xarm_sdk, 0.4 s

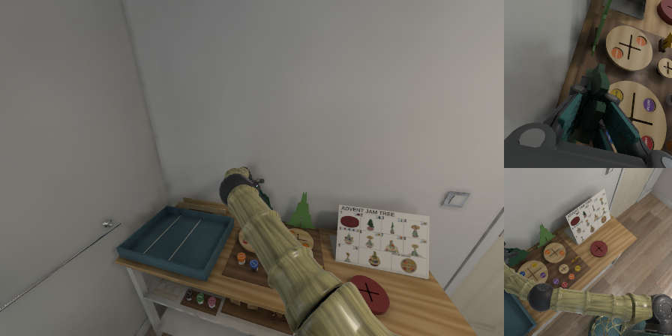R 902 -543 185, -39 -43 -81, -73 68 0, 6. Camera 132 -44 828, 81 -43 -40, -47 -88 0
arm.set_servo_cartesian([902.4, -543.0, 184.7, -179.8, -35.5, -132.9])
arm.set_gripper_position(42)

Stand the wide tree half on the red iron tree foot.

arm.set_servo_cartesian([902.0, -542.8, 218.0, -179.7, -35.4, -132.9])
arm.set_gripper_position(0)
